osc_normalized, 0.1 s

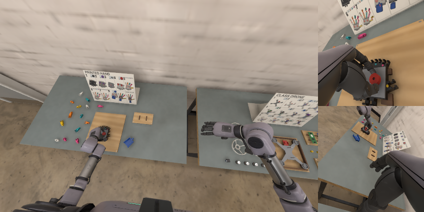R 340 -299 299, 0 1 -100, 18 98 1, 96, tips 15 -12 123, 26 105 124, 5 106 125, -16 106 122, -40 102 103. L 298 480 49, -1 1 -100, -87 -49 0, 10, tips 14 -29 124, 22 -63 125, 5 -45 63, -12 -42 56, -28 -39 51. Base. Camera 218 7 944, 39 4 -92, 11 -99 0

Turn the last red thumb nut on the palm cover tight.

[0.000, 0.000, 0.000, 0.000, 0.000, 0.000, -1.00, 0.000, 0.000, 0.000, 0.000, 0.000, 0.000, 0.000, 0.000, 0.000, 0.000, 0.000, 0.000, 0.000, 0.000, 0.000, 0.003, 0.001, 0.000, 0.000, -0.005, -0.213, 1.00, 0.000, 0.000, 0.000, 0.000, 0.000, 0.000, 0.000, 0.000, 0.000, 0.000, 0.000, 0.000, 0.000, 0.000, 0.000, 0.000, 0.000, 0.000]
